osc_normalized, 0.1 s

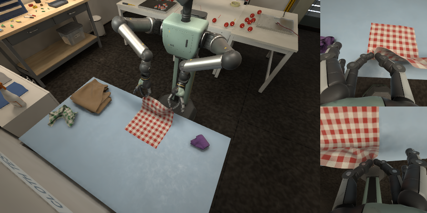R 537 -74 961, 17 -1 -99, -1 -100 1, 0, tips 0 -11 145, 23 80 144, 0 6 148, -23 80 144. L 536 158 961, 74 0 -68, -1 -100 -1, 0, tips 0 12 145, 23 -80 144, 0 -6 148, -23 -80 144. Base. Camera 1146 393 1824, -53 -29 -80, -48 87 0

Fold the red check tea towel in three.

[-0.033, -0.001, -0.034, -0.002, 0.008, 0.000, 0.99, 0.000, 0.000, 0.000, 0.000, 0.000, 0.000, 0.000, 0.000, 0.000, 0.000, 0.000, 0.000, -0.031, 0.000, -0.034, -0.001, 0.013, -0.001, 1.00, 0.000, 0.000, 0.000, 0.000, 0.000, 0.000, 0.000, 0.000, 0.000, 0.000, 0.000, 0.000, 0.000, 0.000, 0.000]
